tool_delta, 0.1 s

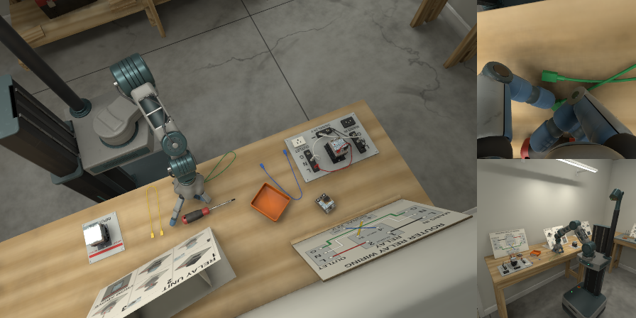R -254 1148 325, -7 99 -11, 86 0 -51, 13, tips 0 -16 129, -24 0 98, 0 16 128, -126 0 136. Base. Camera 1996, -7 92 38, 100 7 0

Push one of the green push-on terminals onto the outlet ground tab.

R500500501500500500495t500504502i500500501m500498501r500500500 B500500500
